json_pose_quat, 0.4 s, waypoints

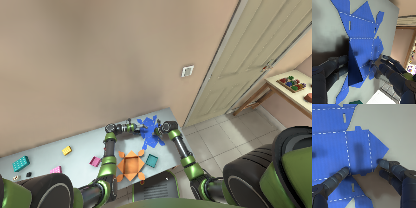R 451 -81 24, 28 -8 -96, 11 -99 11, 60, tips 0 -40 146, 12 38 146, -12 38 146. L 471 57 65, 10 -70 -71, 10 -70 71, 60, tips 0 39 145, 12 -39 147, -12 -39 147. Base. Camera 103 -8 903, 59 -6 -81, -11 -99 0
{"right": {"position": [0.451, -0.081, 0.024], "rotation": [0.049, 0.987, 0.065, 0.140], "gripper": 0.060, "thumb": [0.000, -0.040, 0.146], "index": [0.012, 0.038, 0.146], "middle": [-0.012, 0.038, 0.146]}, "left": {"position": [0.471, 0.057, 0.065], "rotation": [0.381, 0.922, 0.064, 0.029], "gripper": 0.060, "thumb": [0.000, 0.039, 0.145], "index": [0.012, -0.039, 0.147], "middle": [-0.012, -0.039, 0.147]}, "base": [0.000, 0.000, 0.000]}

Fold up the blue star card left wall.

{"right": {"position": [0.449, -0.081, 0.015], "rotation": [0.059, 0.987, 0.067, 0.135], "gripper": 0.071, "thumb": [0.000, -0.050, 0.147]}, "left": {"position": [0.479, 0.006, 0.061], "rotation": [0.383, 0.921, 0.065, 0.029], "index": [0.012, -0.038, 0.147], "middle": [-0.012, -0.038, 0.147]}}
